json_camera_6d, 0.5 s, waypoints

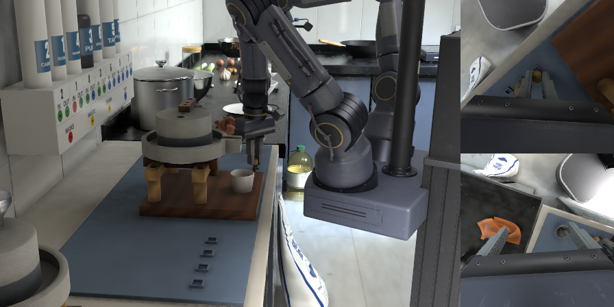R 165 -266 1913, 0 95 30, 29 29 -91, 110. L 68 16 1647, 0 95 30, -79 19 -59, 16. Base. Camera 565, 0 -95 -30
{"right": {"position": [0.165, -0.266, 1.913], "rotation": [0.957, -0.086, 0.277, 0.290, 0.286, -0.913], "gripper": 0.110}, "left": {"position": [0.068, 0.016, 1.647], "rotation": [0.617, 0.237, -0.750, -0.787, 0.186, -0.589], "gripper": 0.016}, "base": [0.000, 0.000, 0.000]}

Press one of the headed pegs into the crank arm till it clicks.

{"right": {"position": [0.165, -0.266, 1.913], "rotation": [0.957, -0.085, 0.278, 0.290, 0.286, -0.913], "gripper": 0.110}, "left": {"position": [0.043, -0.078, 1.597], "rotation": [0.667, 0.221, -0.711, -0.745, 0.202, -0.636], "gripper": 0.000}, "base": [0.000, 0.000, 0.000]}
